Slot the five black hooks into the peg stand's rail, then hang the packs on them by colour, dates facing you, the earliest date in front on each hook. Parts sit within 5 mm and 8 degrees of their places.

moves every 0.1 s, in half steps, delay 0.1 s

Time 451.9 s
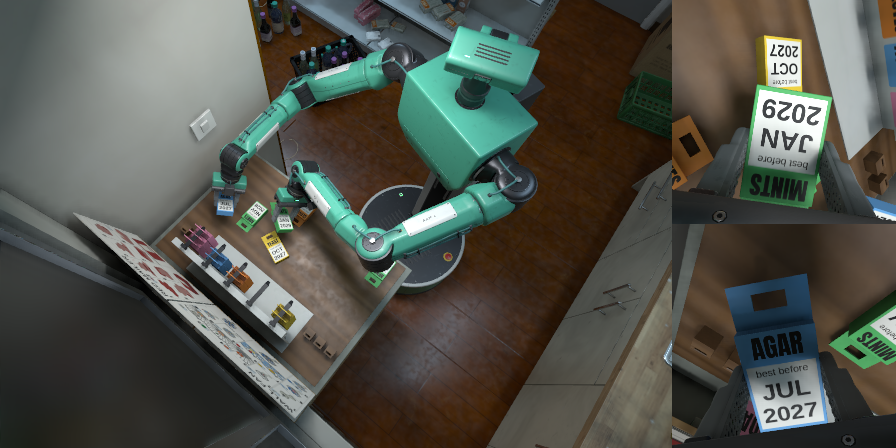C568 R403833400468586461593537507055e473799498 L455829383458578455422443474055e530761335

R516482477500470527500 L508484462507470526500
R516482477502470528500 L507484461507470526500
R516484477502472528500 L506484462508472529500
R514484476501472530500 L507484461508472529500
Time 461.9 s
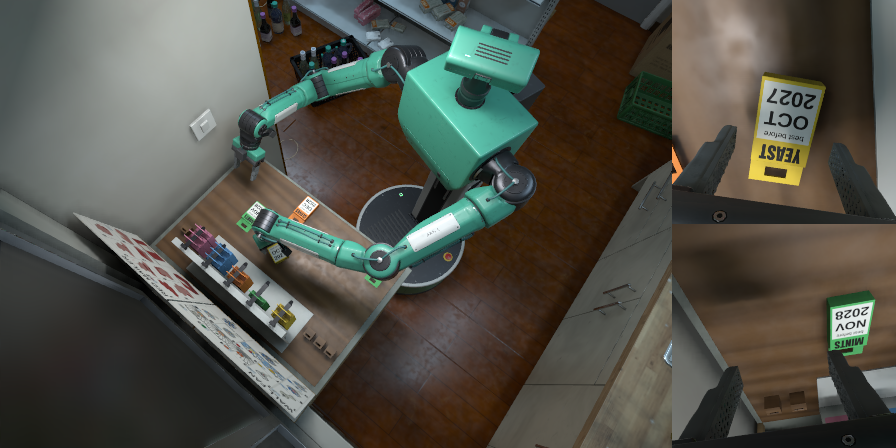C568 R421824428473590467577500437070e488810514 L448842364499600500413499450076e535773330

hold
L501528498
L502556496501500498500e495522527
L504560497
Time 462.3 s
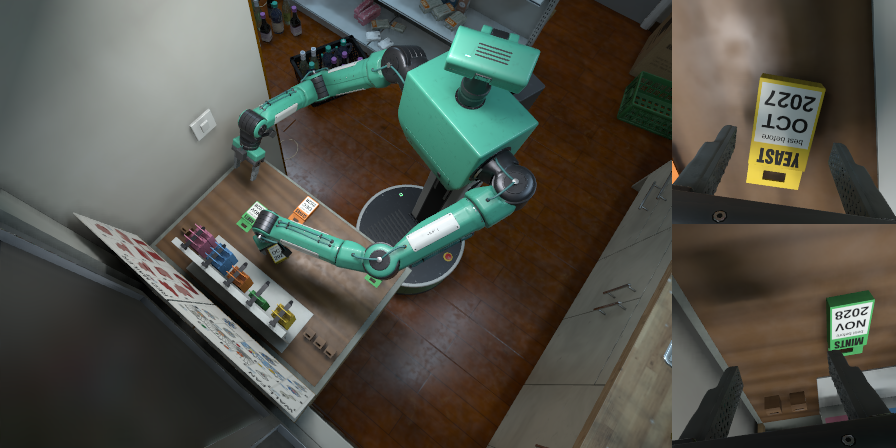C568 R421824428473591467577500437070e488811514 L448846364499600500413499450076e535774331

L503536499
L503516499
hold
hold
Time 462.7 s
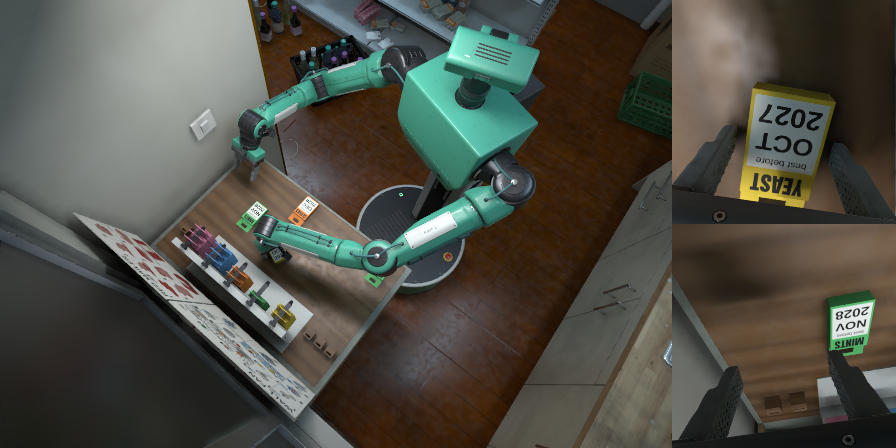C568 R421824428473591467577500437070e488811514 L448853364500600500413500450076e535778334

L504498500500500500476
hold
hold
hold
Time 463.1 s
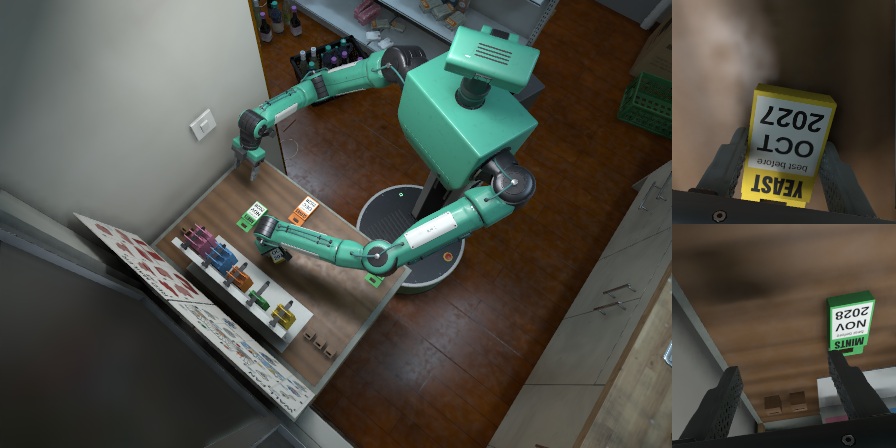C568 R421824428473591467577500437070e488811514 L448853364500600500413500450055e535778334

R503500495503500499506 L503496499499498502500
R507504477512500490500 L502482496494488508500
R513510453523500480500 L505466491486476515500
R517514432531500475500 L507458486482470518500
R518518424533498474500 L509458482484468519500
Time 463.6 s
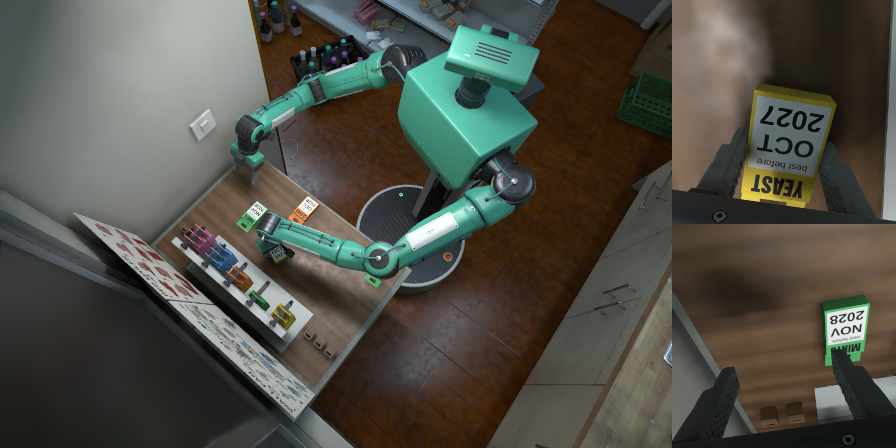C568 R422825423480595474577499437076e484810506 L448850363495600495418493443055e536776331

R518522424533498474500e457472382 L512460481485468521500
R518526429532500476500e458456393 L514462480485470521500
R518536433532500476500e459446403 L518464478485470521500
R516544443531500475500e467444407 L519466476486470522500
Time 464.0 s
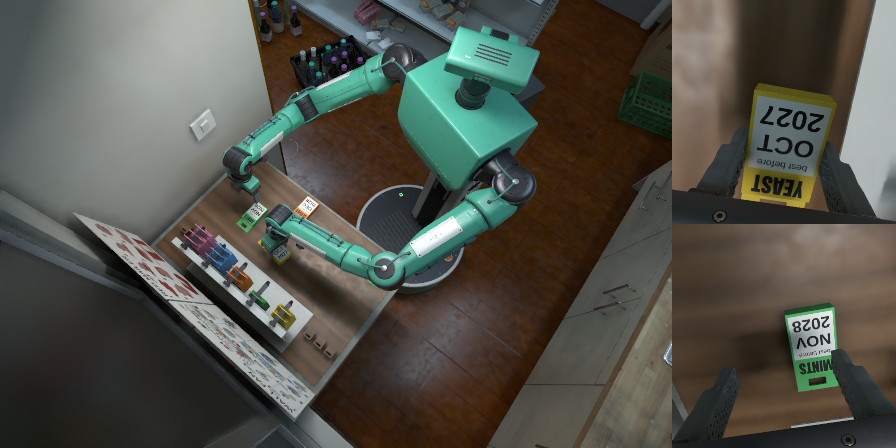C568 R425831408499600497578499437076e475804483 L450842359483597481435475428055e539772323

R513548462527500478500e479456418 L521470472487470525500
R510542480522500482500e491470430 L521470472489470526500
R507526495514500489500 L523470472489472526500
L523472472488472528500
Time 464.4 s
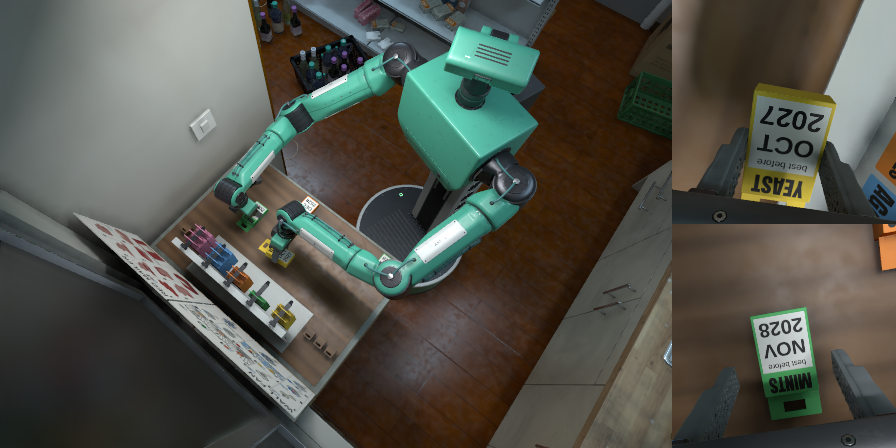C568 R427840399515597518578499437076e470795467 L453836354472590468458458420055e542770317

L522474471490472529500
L522476471492474529500e519498476
L523476469492476529500e518498478
L523476467491476531500e520502479
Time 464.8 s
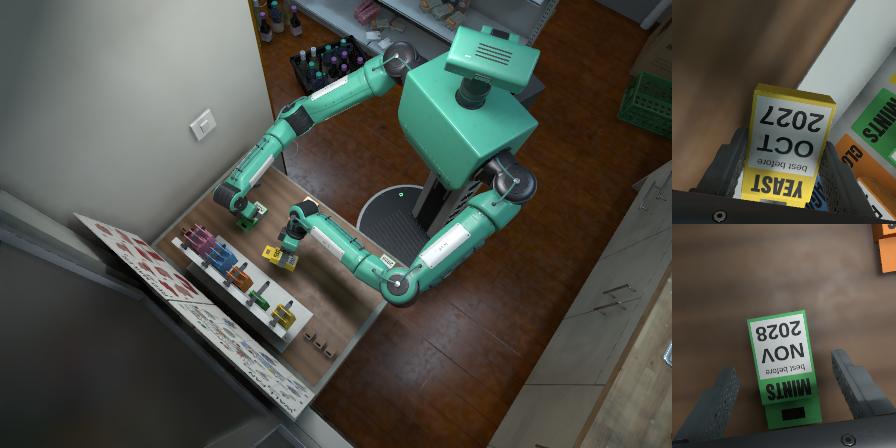C568 R427842399517597520578499437076e470795465 L458831348462581456484447417055e547769311

L523478467493476532500
L523478467494476533500
L523478467496478534500
L522478466495480536500
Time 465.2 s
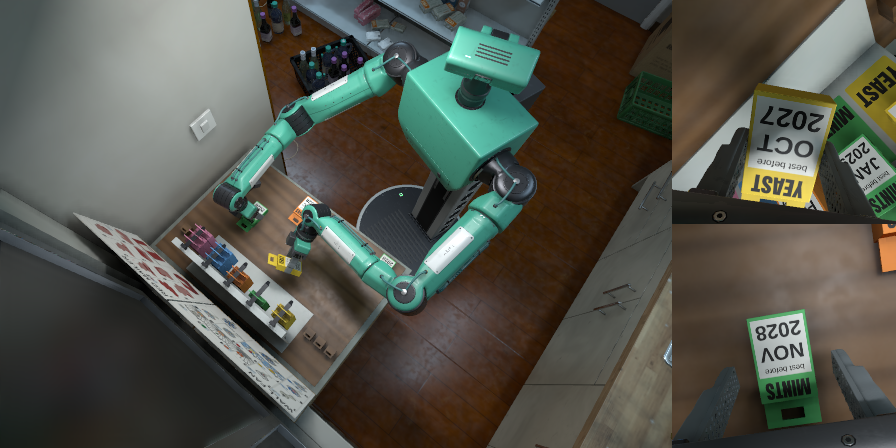C568 R427842399517597520578499437076e470795465 L462826341453569445511442419055e551771306

L523478464495480536500
L522480466495482536500
L521480463495484536500e525510481
L520480465497484537500e525508481
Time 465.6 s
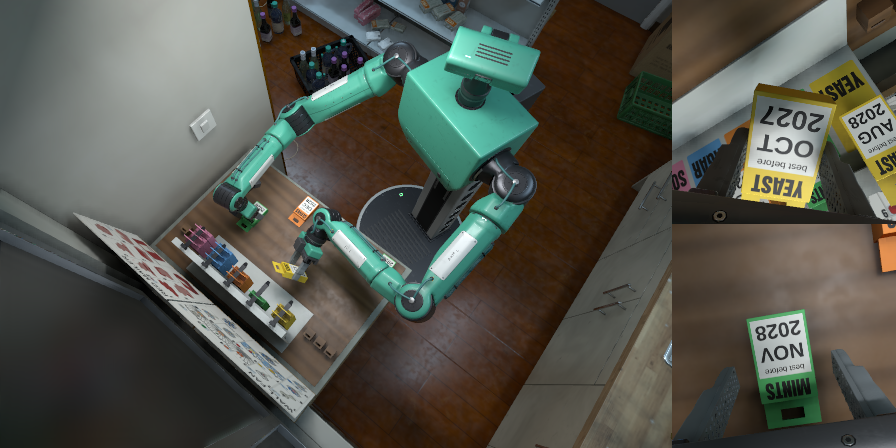C568 R427842399517597520578499437076e470795465 L466822334446554436537446424055e557774302

L521480463499484538500e526512484
L520482465498486539500e528516485
L519482463498488539500
L515480463498490539500
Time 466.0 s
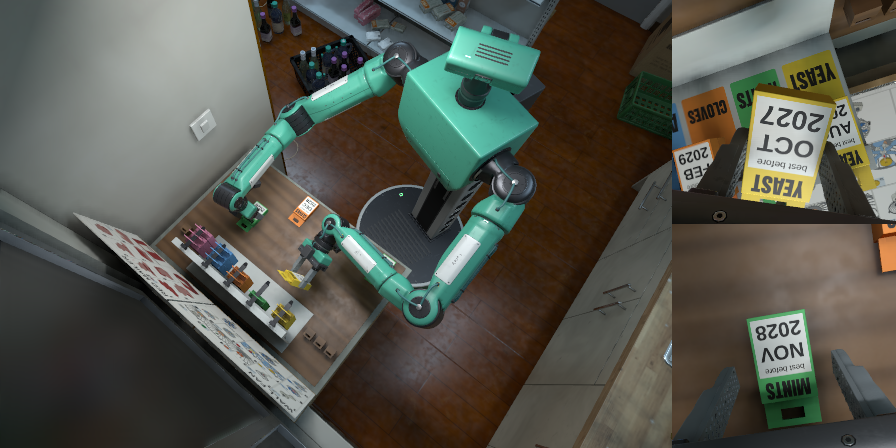C568 R427842399517597520578499437076e470794465 L470819326440538429557459429055e563776298

L514482460498492539500
L511484461498492539500
L507484461500494540500e522514491
L502486461500496540500e516512495
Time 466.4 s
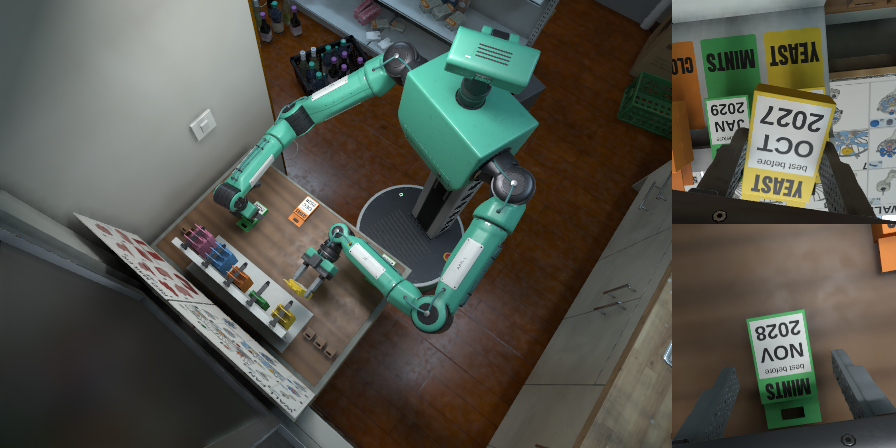C568 R427842399517597520578499437076e470795465 L472815318437520425571476434055e569780295

L495486462500496540500e513512497
L490490466499498538500
L492492480499500524500
hold
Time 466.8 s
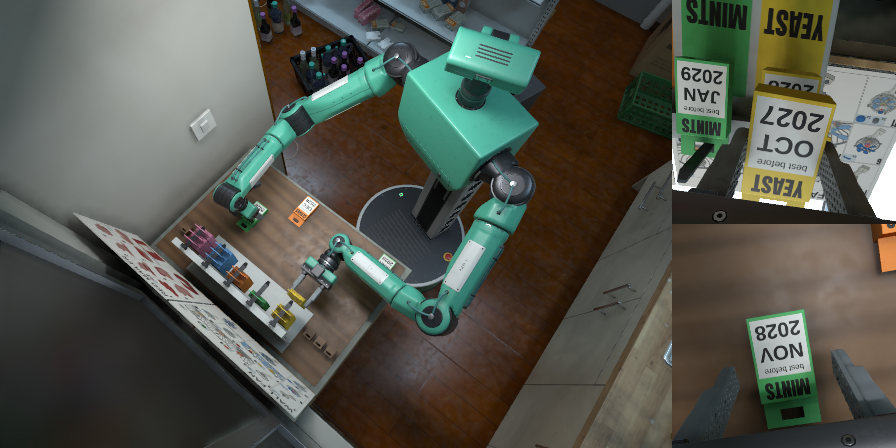C568 R427842398517597520578499437076e470795465 L471813310436502423577498436055e572782294

L502496501
hold
R502502501
R501518503 L495500493
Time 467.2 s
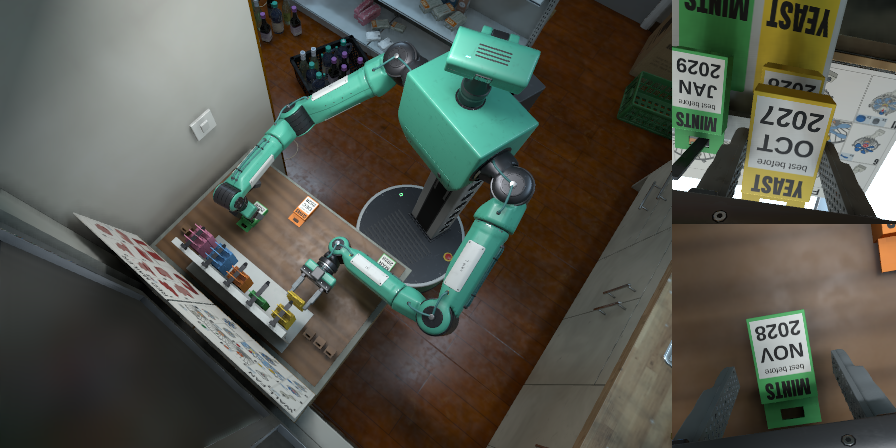C568 R427842399517597520578499437076e470795465 L471813309436500423577501436055e573783294

R502536505 L488502485500498500500
R502542505 L483502480
R502536505 L485502481
R501526503 L491504487
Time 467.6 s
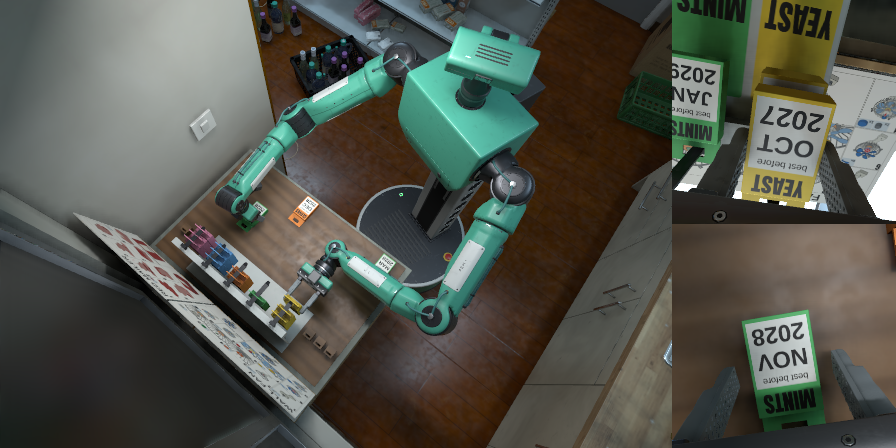C568 R427849399517597520578499437076e471797465 L468813306436500423577501436055e572783295

R504520502 L496506494
L500504500
hold
R501498503
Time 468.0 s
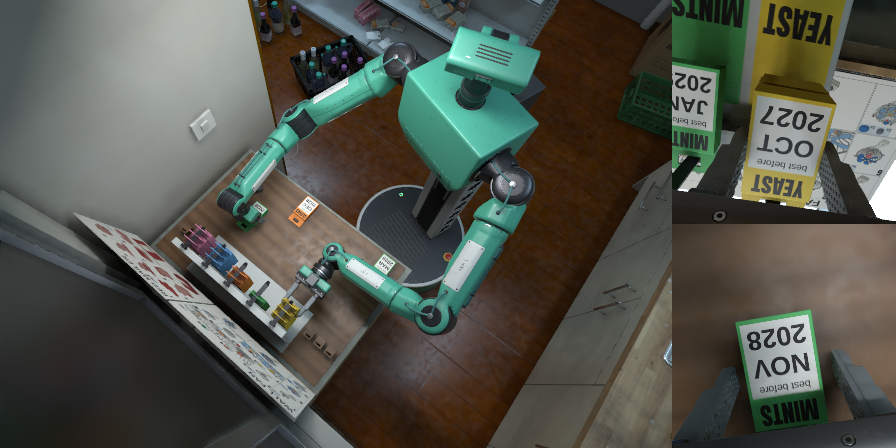C568 R427853399517597520578499437076e472798465 L466815304436500423577501436055e572783295

R501498503500500500476 L502498501500500500515
R502498501
hold
hold
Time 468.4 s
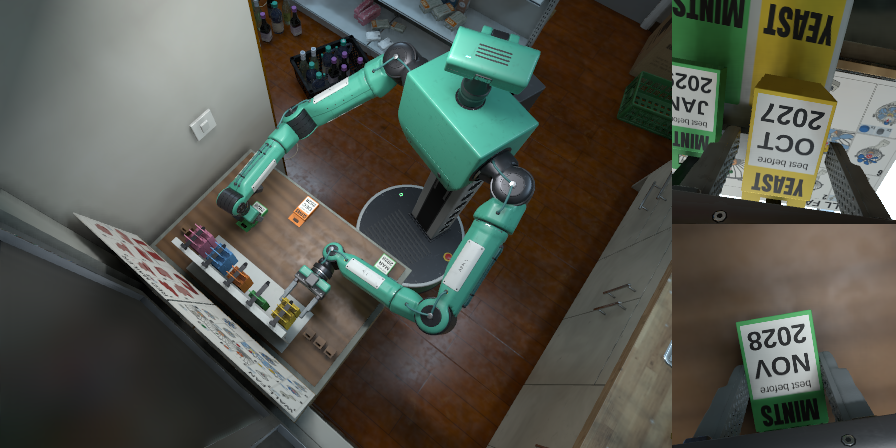C568 R427853399517597520578499437055e472798465 L466815304436500423577501436070e572783295

R504484496492500507500 L512500511505500494500e499494497
R506462488480500517500 L529504531517500484500e506492492
R513442475472500524500 L542506546527500478500e513492488
R522436462468500524500 L548508551532500476500e516498490
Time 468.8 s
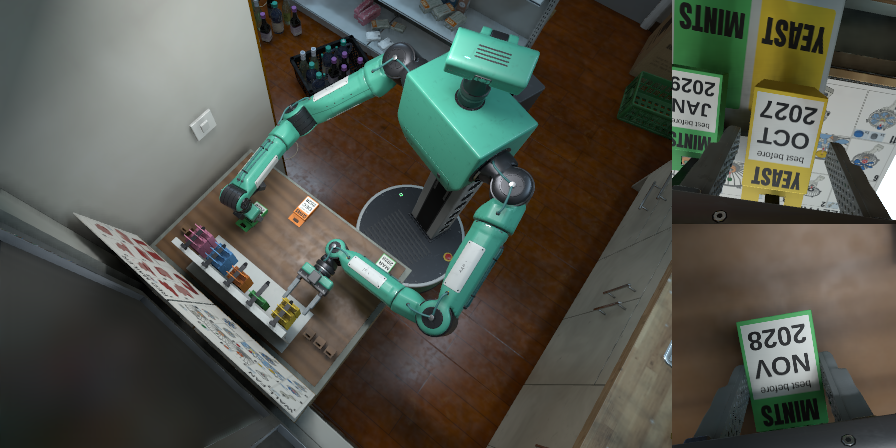C568 R427848397509599511578500437055e472799469 L470816308437510423577500436070e572782294

R531442448468500524500 L551512546533500474500e519500489
R533448440469500525500 L553514541531500473500e519500489
R536454433469500525500 L557514538531500473506e519500489
R538458434467500526500 L560514537531500473500e522500489
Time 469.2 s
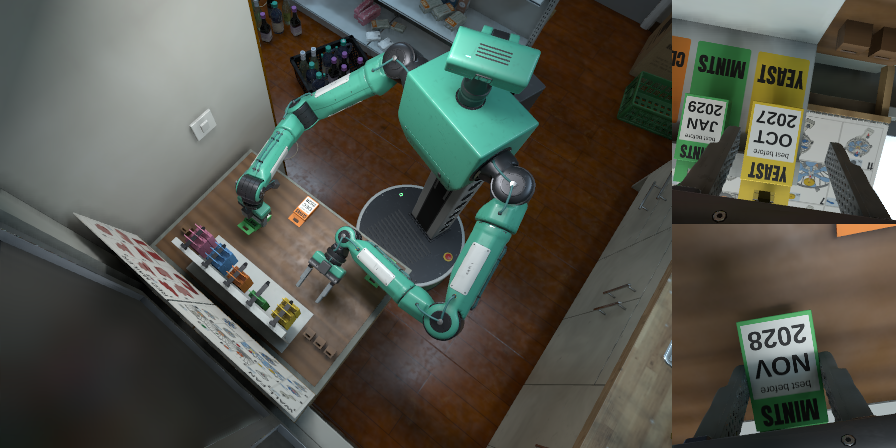C568 R433837386491599489578500437055e474802476 L480818317441539429577500436071e576782291

R541462433467500526500 L561514538532500476500e523502489
R539462432467500526500 L563514534531498475500
R539466428469500525500 L563516534531500473500
R539468428469500525500 L562516532531500473500
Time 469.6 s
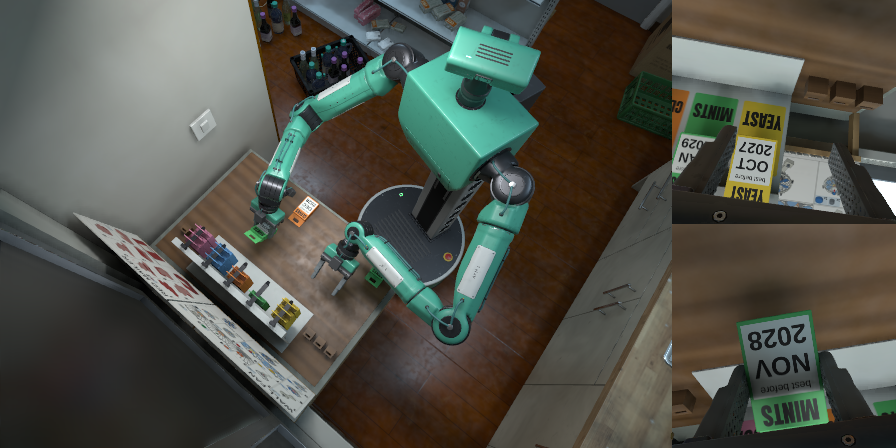C568 R440829372473590467577500437055e477807477 L493822325451564441577500436076e582782289

R539468428467500526500 L565516531533500474500e527500491
R537468427467500526500 L565516531533498474500
R535470426469500527500 L565514531531500475500
R534472425469500527500 L567516532531500475500
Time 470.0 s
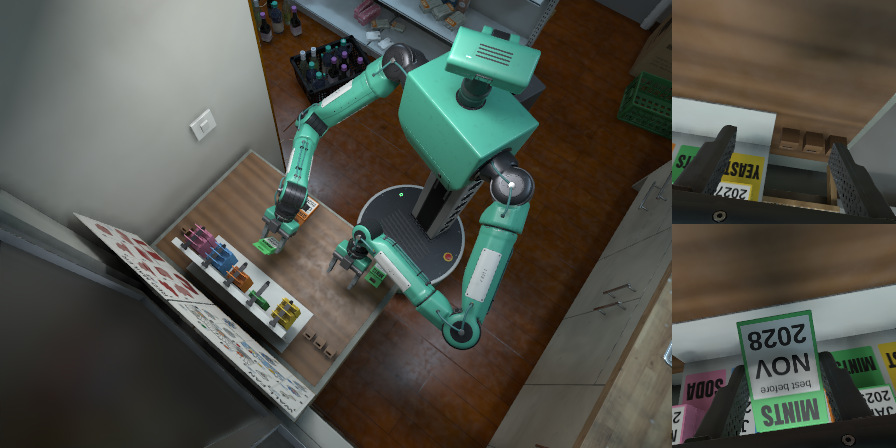C568 R448823357457574448577500437055e482813473 L506825331465584458577501436076e588783287

R534474425467498526500 L568518530531500473500
R532474424467498526500e531524466 L565518531531500473500e534502490
R524474422469500527500 L565518531531500473500e534500490
R515474422469500527500 L566518529531500473500
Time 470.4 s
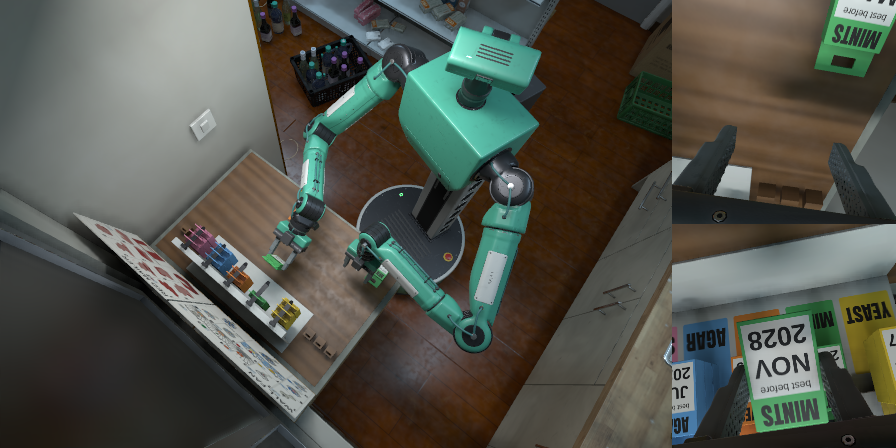C568 R454817340446552434578500437055e489818466 L520829337481596478577501436076e595784285

R506478427469500525500 L566518529531500473500
R495484439474500520500 L566520529531500475500
R489490461481500515500 L563522530532500476500
R492494485 L562526529531498473500
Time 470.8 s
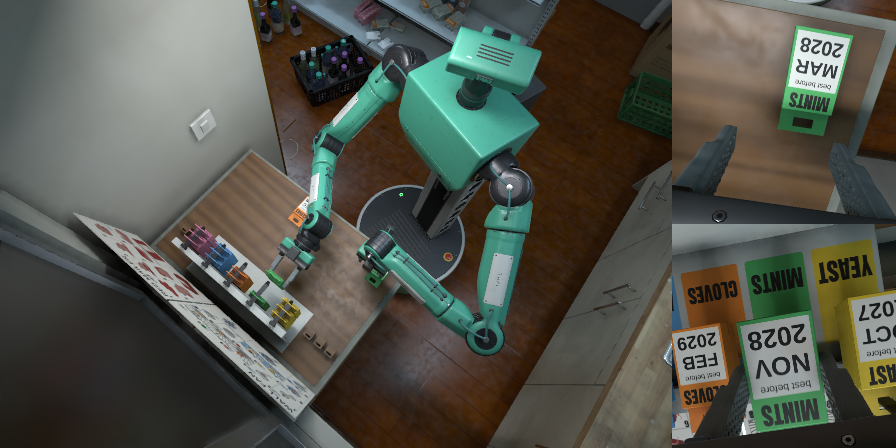C568 R454814326439529426577501437055e496822457 L533834342499600500577501436076e603786283

L553530527528498476500
L541536521522500482500
L527532514514500489500
L514516507
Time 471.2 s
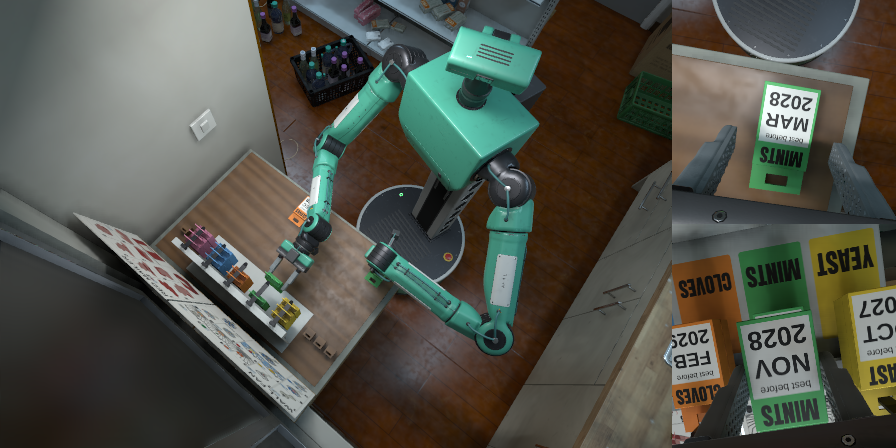C568 R453814325439526425577501437055e498823455 L543841347514597519577501437076e611789284

L504502502501500498500
hold
hold
hold
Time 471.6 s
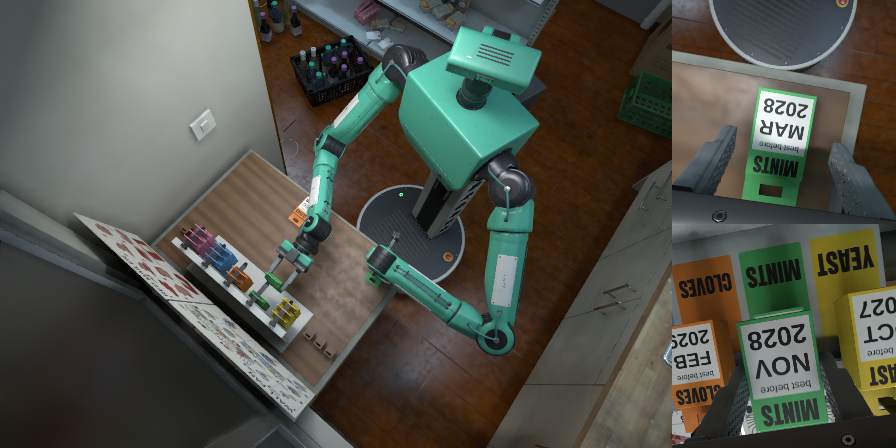C568 R453814325439526426577501437055e497823455 L544842347516597520577501437076e612789284

L500498504
R497498505 L499498506
hold
hold
hold
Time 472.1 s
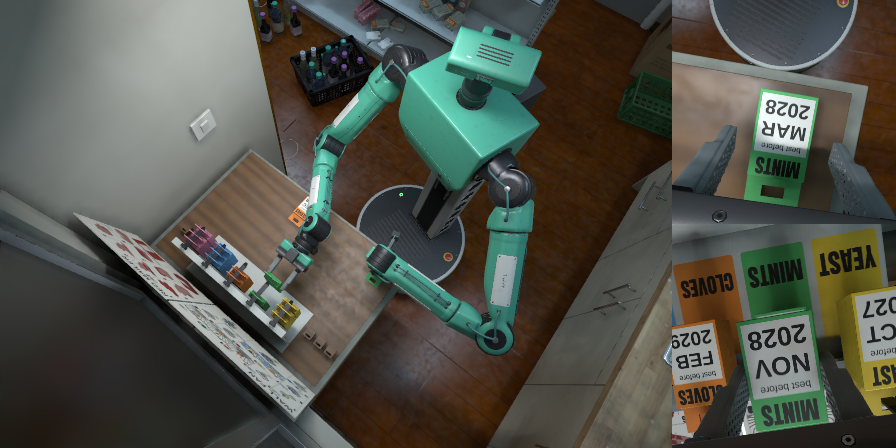C568 R453814325439526426577501437055e497823456 L544842347516597520577501437076e612790284

R490498488498500499500 L499518502
R479500471 L499538502
R467502459498500499500 L499544502
R467504459e489476456 L500536500
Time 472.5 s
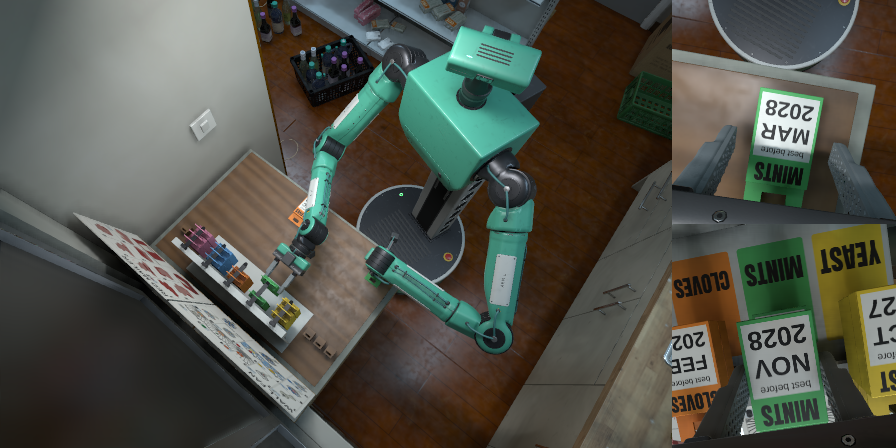C568 R450814321439526425577500437055e497822453 L544847347516597520577501437076e612791285

R478504473 L502528501e499504502
R490502488 L503522504
R497500501 L500510504
hold
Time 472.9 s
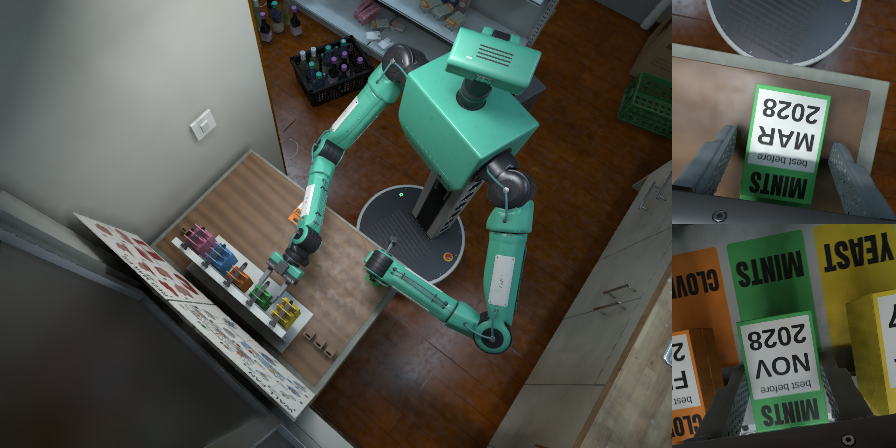C568 R445815315439526425577500436055e496818447 L544853347516597520577501437076e613792285

hold
R501498503500500500515 L502498501499500502476
hold
hold
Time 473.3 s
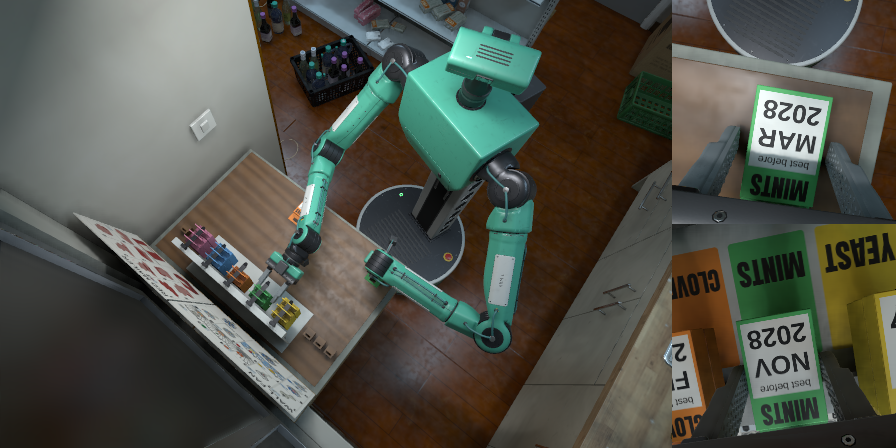C568 R445815315439526425577500437068e496818447 L544853347515597520577501437060e613793286

hold
R504498506501500498500 L497494501497500501500
R519502525512500490500 L489474499487500509500
R535506549523500480500 L475450496477500520500
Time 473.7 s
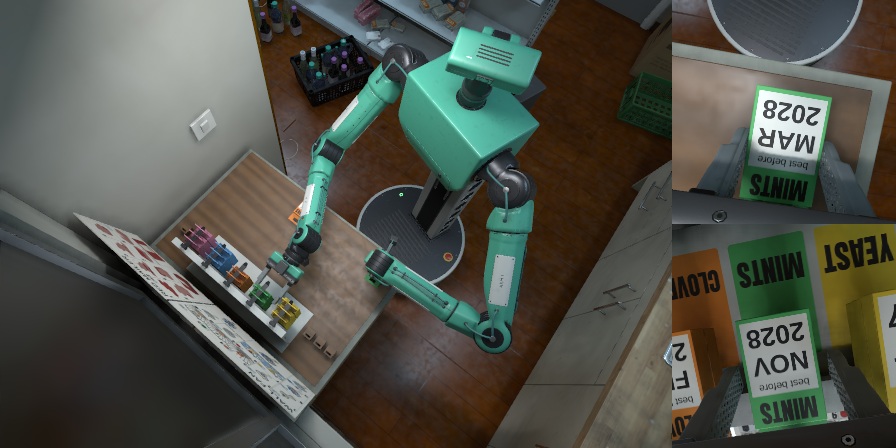C568 R446815316439527426577500437070e496818447 L543852347514597518577501437055e613793285

R551508577531500475500 L455436495469500525500
R559510595533500474500e477498549 L437436492467500526500
R556516607533500474500e478500556 L424442491467500526500
R548518612531500473497e480500557 L416448489469500527500
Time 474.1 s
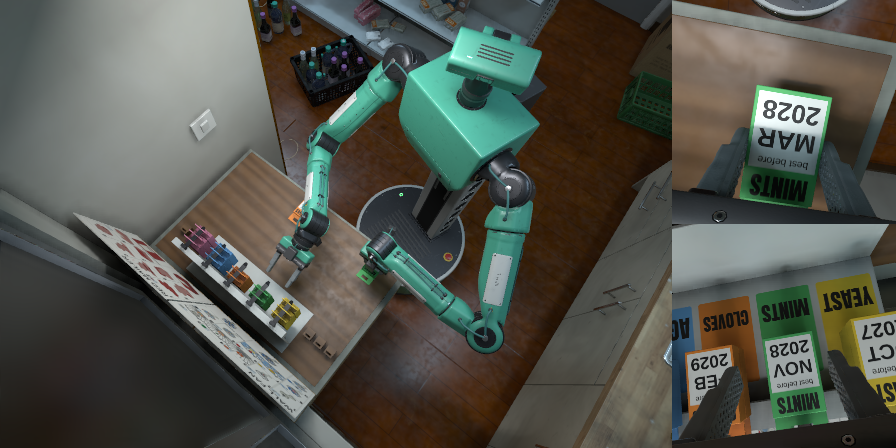C568 R457817332446552434577500437070e492818455 L533840345497600497577501437055e606790285

R540522615531500473497 L412456487469500525500
R535522616533500474500 L411458486467500526500
R529526620534500472497 L410462488467500526500
R526526621534500472500 L408464487469500527500e430482518
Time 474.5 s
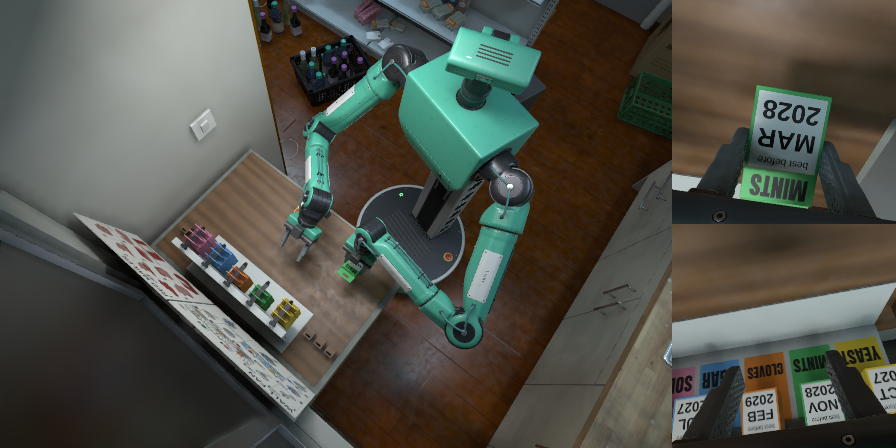C568 R465822355458574448577500437067e488818468 L515831342479594475577501437055e591788288

R523530622533500474500 L409466485469500527500e434480520
R523532622533502474500 L410468483467500526500e437482522
R522534621533502474500 L410470483467500526500e440484526
R521538618532500472500 L408470482469502527500e444484526
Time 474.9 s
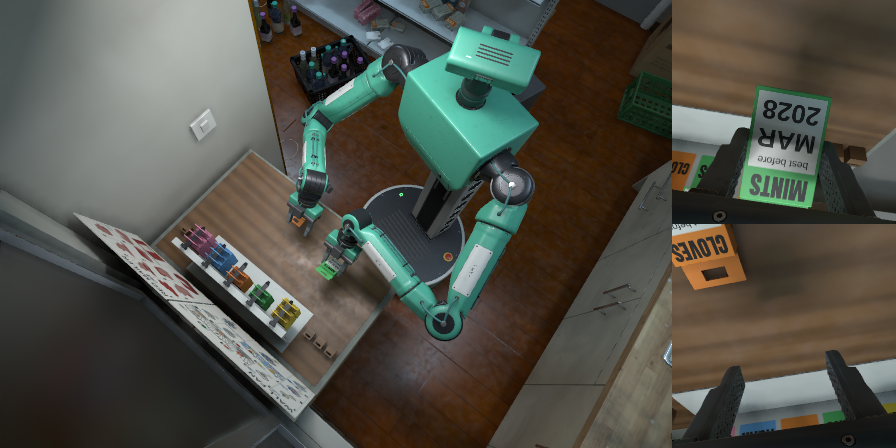C568 R470829379473590467577500436067e487818481 L495825339463581455577500437055e577785292

R516542609532500472500e493490557 L407470480469502527500e449482526
R516544596533500474500e478472552 L408472478469500527500e448486527
R513544572532500476500e468460533 L409474476469500527500e452486529
R511542548530502477500e470464511 L413476474469500527500e456488529
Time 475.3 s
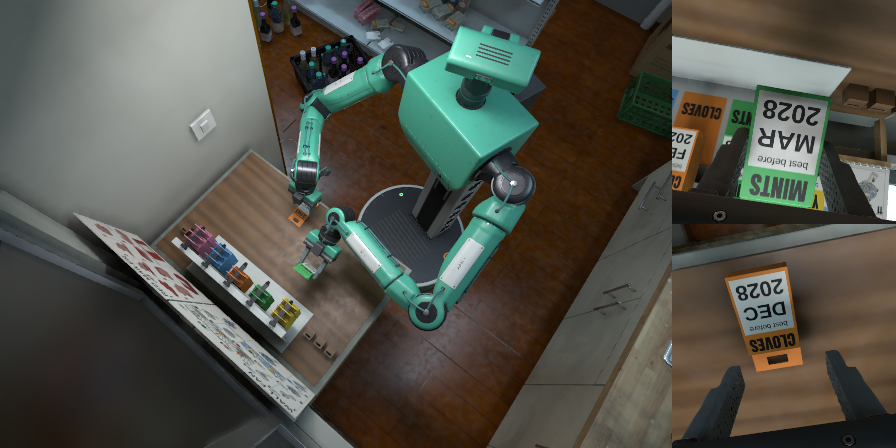C568 R473838400491599488578500437067e485815493 L476819335449561439577501437055e566781298

R506524523519502485500e481480497 L413476467469500527500e459488528
R504508509 L418480463469500525500e463492528
L435484465471502521500e473494522
L455488468478502518500e485496512
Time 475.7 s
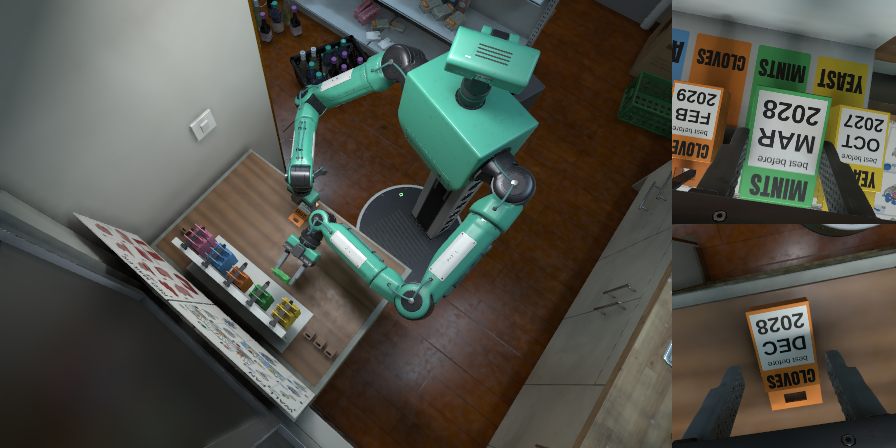C568 R474842405500600499577500436067e481810495 L457814328441536428577501437055e557779304

L477492479487502512500
L494496490496500504500
hold
L504500500
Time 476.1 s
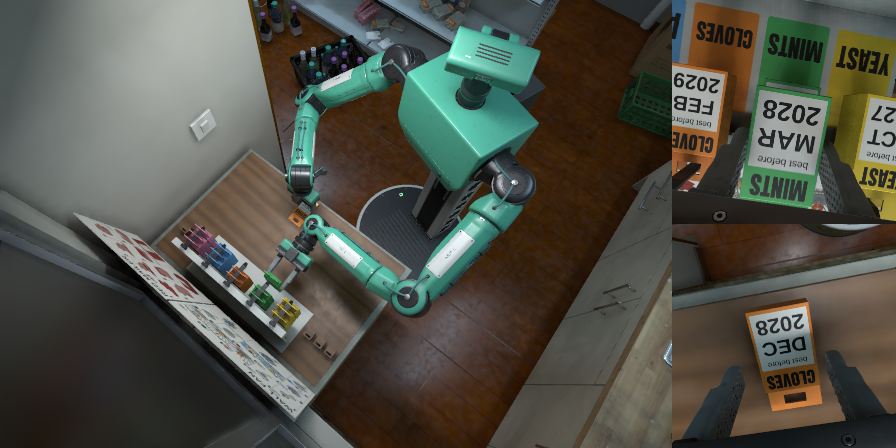C568 R474842405500600499577500436067e481810495 L453813325438525426577500436055e555778306

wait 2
R501500498 L505500498
R502500496
L504500497
hold
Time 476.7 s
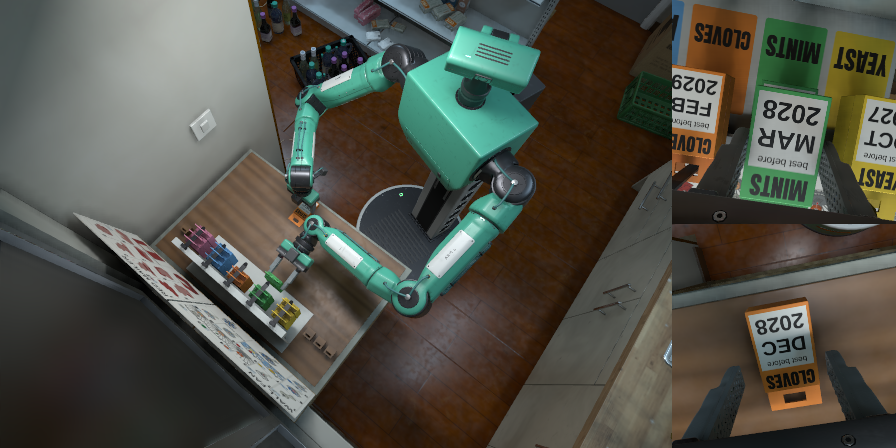C568 R474842404500600499577500436067e481810495 L453814324438526426577500436055e555778306

hold
hold
R502514501e492490503 L496496491
R503528499e487484507 L487496482
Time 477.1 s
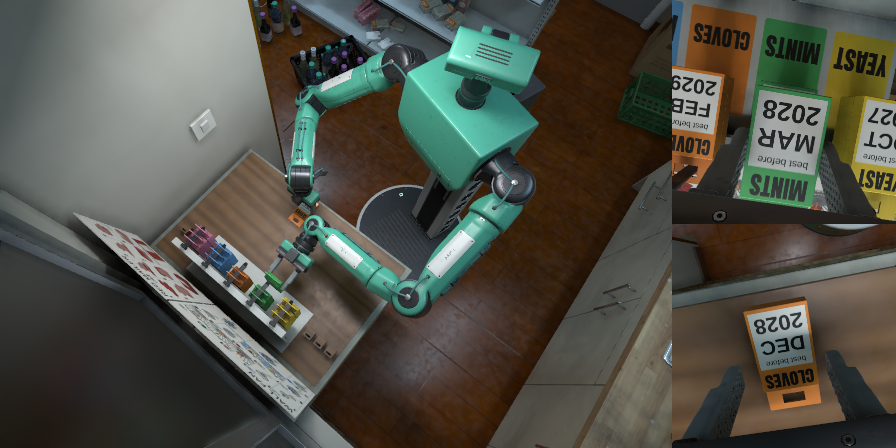C568 R474843404500600499577500436067e481810495 L453814324438526426577500436055e555778306

R502536501501498498500e493490505 L483500476
R503534499 L486502479
R504532502 L491504487
R504528500 L498506495
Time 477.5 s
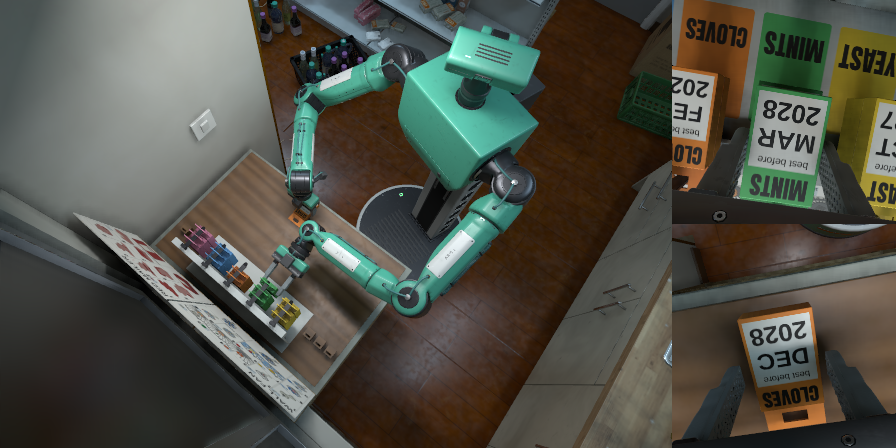C568 R474850404501600500578499437067e480809496 L449814320438526426577500436055e555778306

R502516501
hold
hold
R503498499500500500485 L503498499499500502515
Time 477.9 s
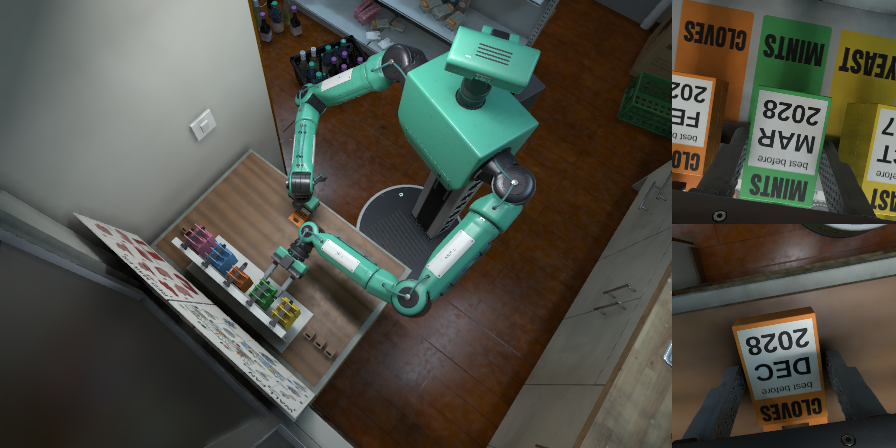C568 R474853404501600500578499437067e481810497 L449815319438526426577500436055e555778306

hold
hold
hold
R502494501498500504500 L504498504503500499500
R497472492487500512500 L520500522506500496500
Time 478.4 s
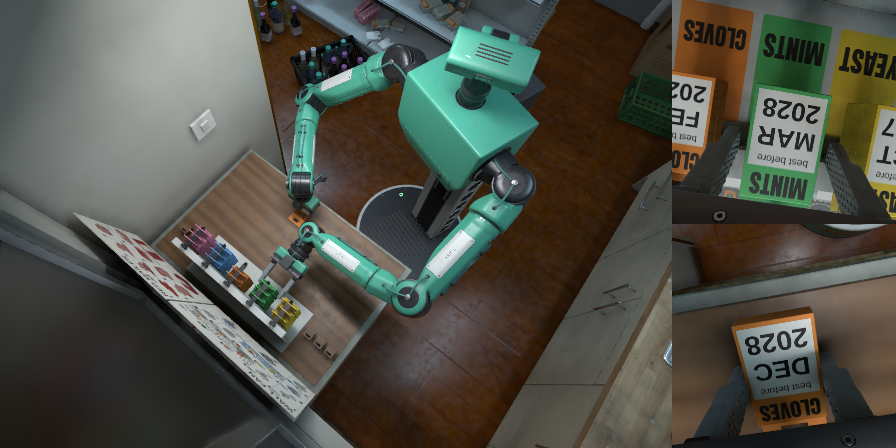C568 R474853404501600500578499437055e481810496 L449815319438525426577501436070e555779306

R491448482477500520500 L539502542512500490500e504502497
R484434469469500525500 L565504558519500485500e512504490
R479436458467500526500 L582504564523500480500e521508486
R474442446467500526500 L598510554527500478500e531514480
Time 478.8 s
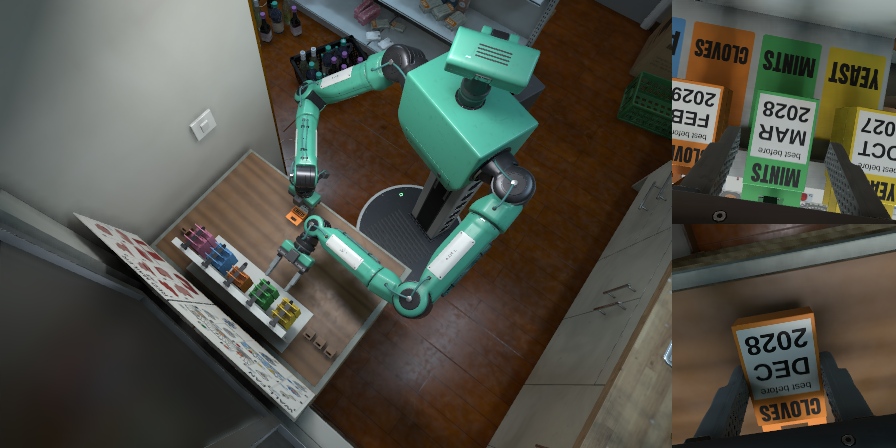C568 R472845401489598486578500437055e481809500 L456816327440535428577501436070e557779305

R470446440469500527500 L604512542527500478500e540514473
R469452437469500527500 L610514531527498478500e548514468
R467456436469500527500 L612512523527498478500e552514468
R467460436467500526500 L613512519527498478500e560516465
